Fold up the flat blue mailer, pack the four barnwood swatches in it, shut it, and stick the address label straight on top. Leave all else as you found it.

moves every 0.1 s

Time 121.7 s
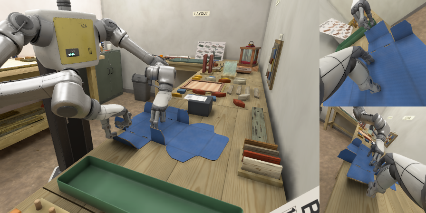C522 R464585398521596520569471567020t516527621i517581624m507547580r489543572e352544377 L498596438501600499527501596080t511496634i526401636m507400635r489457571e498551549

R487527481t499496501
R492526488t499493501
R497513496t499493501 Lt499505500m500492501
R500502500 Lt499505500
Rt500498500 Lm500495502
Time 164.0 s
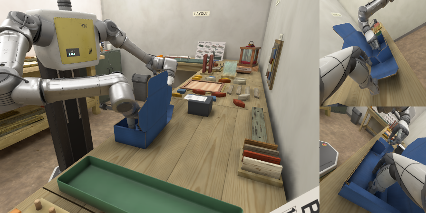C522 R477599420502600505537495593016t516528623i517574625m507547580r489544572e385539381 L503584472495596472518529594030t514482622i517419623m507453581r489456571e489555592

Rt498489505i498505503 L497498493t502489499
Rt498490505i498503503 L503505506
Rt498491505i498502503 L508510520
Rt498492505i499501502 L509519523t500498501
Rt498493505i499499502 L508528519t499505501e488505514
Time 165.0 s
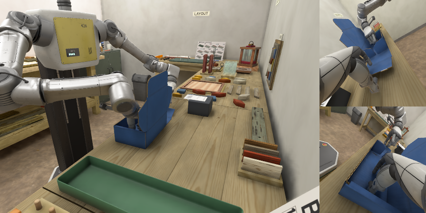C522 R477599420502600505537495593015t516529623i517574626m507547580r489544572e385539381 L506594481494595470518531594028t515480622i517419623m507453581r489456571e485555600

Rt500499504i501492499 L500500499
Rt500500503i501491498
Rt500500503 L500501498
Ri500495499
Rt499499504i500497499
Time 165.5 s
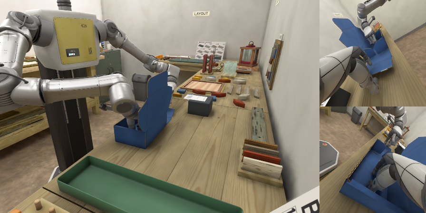C522 R477599419502600504537496593008t517532622i518566624m507547580r489544572e385539381 L506594481494595470518530594028t515480622i517419623m507453581r489456571e485555600

Rt500500504
hold
Ri499500500 L500502498
Rt499500505 L499508496
Ri499501500 L498511494
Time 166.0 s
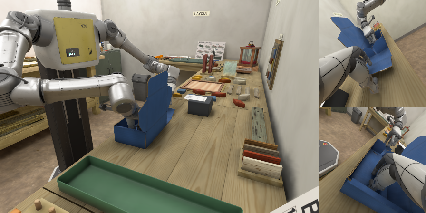C522 R477600418502600504537496593007t517533622i519565623m507547580r489544572e385539381 L506596480494595470518530594028t515480622i517419623m507453581r489456571e484556599

L496506491
Ri499501501 L495501489
Ri499502501 L495499489499500499500
L495494489498500500500
L494482487495500501500
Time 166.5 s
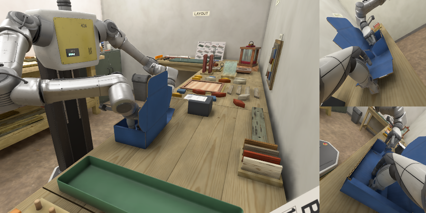C522 R477600418502600504537496593006t517534622i518566623m507547580r489544572e385539381 L503595474494595468518532593028t515480622i517419623m507453581r489456571e484559595

Ri499503501 L494471486492500501500
L494468486490500502500
L493469486489500502500t500499500
Ri499503501 L493471483489500502500
L491473480490500502500t500498500
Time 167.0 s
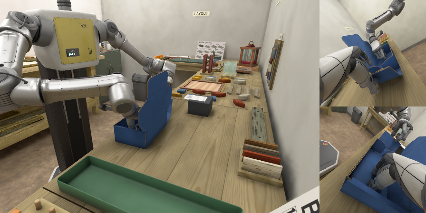C522 R477600418502600504537496593007t517534622i518566623m507547580r489544572e385539381 L500578464491587451517550585029t514481622i517419623m507453581r489456571e484560593

Ri499504502 L490476477492500502500
L489482474495500502500
L488487470497500501500t501497500
L487492468
L486497468
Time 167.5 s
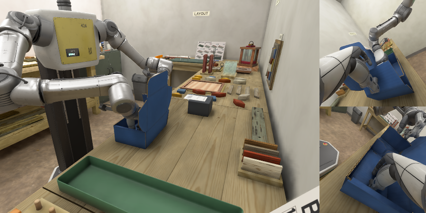C522 R477600418502600504537496593007t517534622i518567623m507547580r489544572e385539381 L493570449489583445516556582027t515479622i517419623m507453581r489456571e485565580

Ri499504502 L491500480
L504501510e498500509
L515501537e501490534
L519502548499502500500t500501500e503481545
L518502549499504500500e504476545
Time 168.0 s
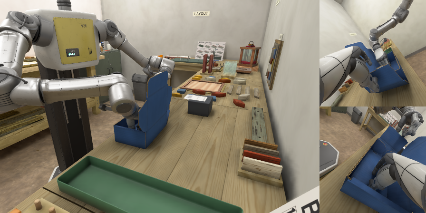C522 R477599418502600504537496593007t517534622i518567623m507547580r489544572e385539381 L497571461489583445517556581027t515479622i517419623m507453581r489456571e484562587

L517503549499506501500t500501500e502476543
L517504551499508501500t500501500e498480538
Ri498504502 L517504551498509501500
L514511545498509501500
L510529530498509501500
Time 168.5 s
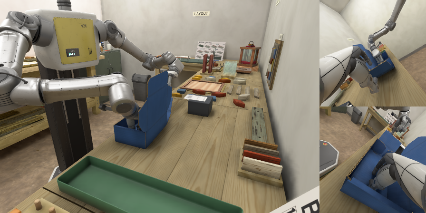C522 R477599418502600504537496593007t517534622i518567624m507547580r489544572e385539381 L505575486481581444528559576028t515480622i517419623m507453581r489456571e482554606

L506536514499507501500
L503522505500504501500
L501506501
Rt499498504
hold
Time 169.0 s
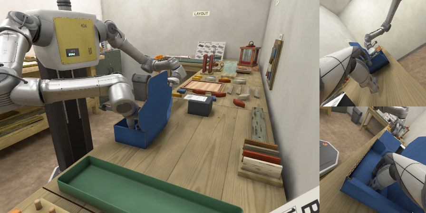C522 R477599418502600504537496593007t517534622i518567624m507547580r489544572e385539381 L506583488477580445531560574028t515480622i517419623m507453581r489456571e479558605

hold
L496507491499500500500
L492514481498500501500
Ri498505503 L491516477
L491514478498500501500
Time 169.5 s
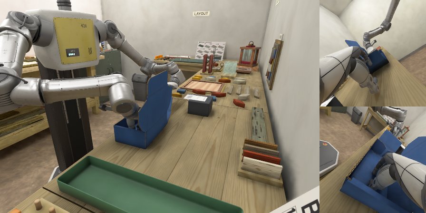C522 R477599418502600504537496593007t517534622i518567624m507547580r489544572e385539381 L502589480476579443531562572028t515480622i517419623m507453581r489456571e478562599

L490509477495500502500
L489503475492499503500
L489499475491499504500
L489497475492500503500
L490495476494500502500e498508482
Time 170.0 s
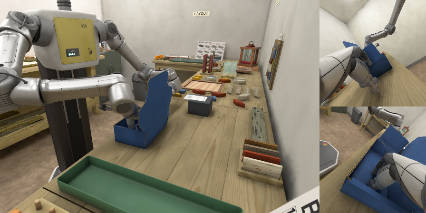C522 R477599418502600504537495593007t517534622i518567624m507547580r489544572e385539381 L497589468472569433527572564028t515480622i517419623m507453581r489456571e474571589

L491493477496500502500
L491490479i500499501
L491488480
L492489480501500499500
Rt499499503i498506502 L492491481503500498500i499499500
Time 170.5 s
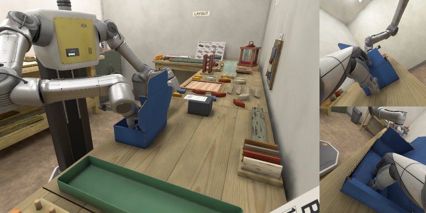C522 R477599418502600504537495593007t517534622i518567624m507547580r489544572e385539381 L492583455471567432526574562027t515480622i517421623m507453581r489456571e476572582

L492496482506499497500
L493501483510499496500i499496501
Ri498506503 L493504486515499494500
L494505489518499493500
L496504492519499492500
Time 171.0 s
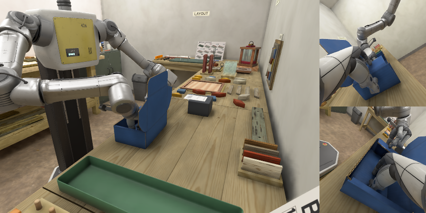C522 R477600418502600504537495593007t517534622i518567623m507547580r489544572e385539381 L488584448479584450532554578029t515480622i516417623m507453581r489456571e486564577

L498504495520499491500
L498504496520499491500
L499504496520500492500
Ri498506504 L499505497520500492500
L500505498519500492500i500501501
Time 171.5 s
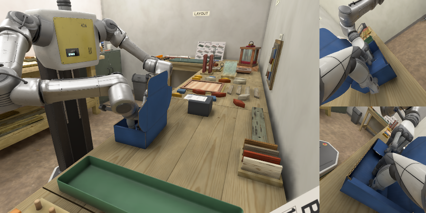C522 R477600418502600504537495593007t517534622i518567623m507547580r489544572e385539381 L488587448493598482537520591029t515480622i516417624m507453581r489456571e496555565

Rt500500503 L500502499512500495500
Ri498507504
Li500501500
L501501501i500502500
L501501500501500500500i500499500
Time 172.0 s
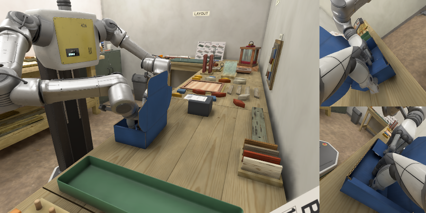C522 R477600418502600505537495593007t517534622i518567623m507547580r489544572e385539381 L488588448497600492537508592028t515480622i516418624m507453581r489456571e498552560

L500503500504500498500t501497500
L500504500508500496500
L500505500510500496500
L500505500510500496500t501496500
Rt500501503 L501504501510500496500t500496499i501506499m500500499
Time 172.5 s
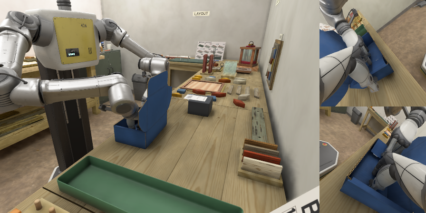C522 R477600418502600505537495593007t517534622i518567623m507547580r489544572e385539381 L488590449504600508537491592026t515476622i516416624m507453581r489456571e500549554

L501503501510500496500t500497499m500500497r500500498
L501502501510500496500t500497499i501507498
Ri498508504 L501502502510500496500t500495500i501505499m500500497r500500498
L501502502509500496500t500494500i500505499r500500498
L501501502508500497500t500494499i500505499m500500498
